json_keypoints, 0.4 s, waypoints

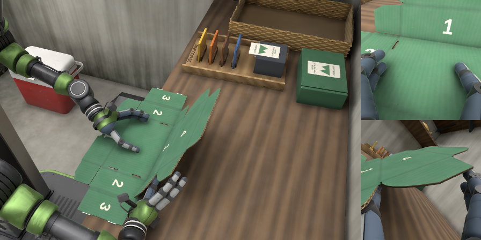R 614 6 921, 27 91 33, 56 -42 71, 126, tips 0 -76 145, 12 74 146, -12 74 147. L 441 182 839, 90 20 -39, 18 -98 -8, 114, tips 0 66 146, 12 -65 147, -12 -65 147. Base. Camera 809 -442 1687, -23 63 -74, 94 33 0
{"right": {"points": [580.9, -102.8, 881.9, 572.3, 36.9, 869.2, 654.8, -25.1, 972.7], "thumb": [0.0, -76.4, 145.5], "index": [11.5, 74.1, 146.5], "middle": [-11.5, 73.9, 146.6]}, "left": {"points": [332.5, 158.5, 885.2, 452.8, 116.8, 833.6, 428.3, 247.9, 843.7], "thumb": [0.0, 65.9, 145.6], "index": [11.5, -65.0, 146.6], "middle": [-11.5, -65.0, 147.0]}, "base": [0.0, 0.0, 0.000]}

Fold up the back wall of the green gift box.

{"right": {"points": [569.5, -100.2, 903.8, 554.6, 37.5, 880.1, 606.5, -12.5, 1007.1], "thumb": [0.0, -75.9, 145.4], "index": [11.5, 73.9, 146.6], "middle": [-11.5, 73.6, 146.8]}, "left": {"points": [334.3, 158.2, 876.0, 453.6, 118.9, 819.9, 428.5, 250.1, 835.9], "thumb": [0.0, 66.6, 145.7], "middle": [-11.5, -65.0, 146.0]}}
